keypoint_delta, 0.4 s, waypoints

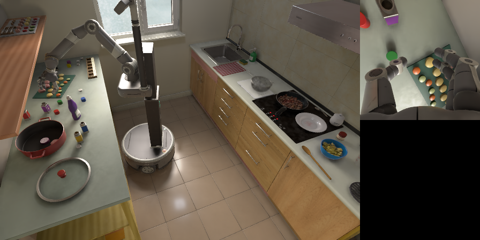R -1080 997 1430, -41 91 -11, -85 -33 40, 65, tips 0 -45 176, 30 43 178, 0 43 178, -30 125 157. Base. Camera 1122, 0 68 73, 100 0 0

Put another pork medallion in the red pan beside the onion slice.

R460515580475494487510502551t500500500i500500500m500500500r500500500 B500500500
